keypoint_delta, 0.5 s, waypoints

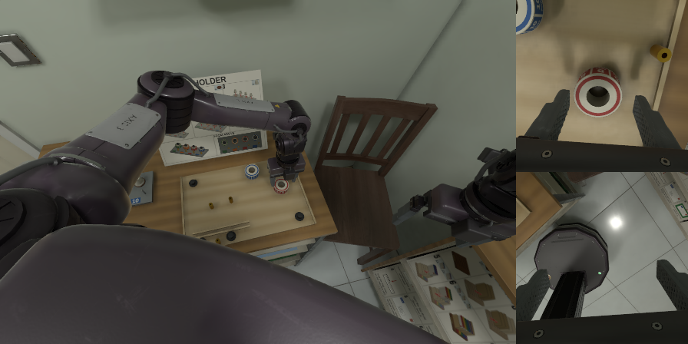R 343 433 133, 0 100 0, 93 0 -38, 110. L 87 668 379, 0 100 0, 97 0 23, 65. Base. Head 22 58. Camera 726, 0 85 53, 100 0 0

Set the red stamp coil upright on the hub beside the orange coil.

R500500500 L496530497 B500500500
